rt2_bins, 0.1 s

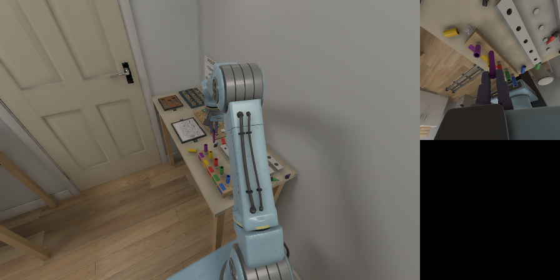R 575 -149 161, -12 6 -99, -50 -87 0, 10. Camera 15 147 663, 67 -34 -66, -45 -89 0

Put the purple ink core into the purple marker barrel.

0 131 131 127 128 128 128 230
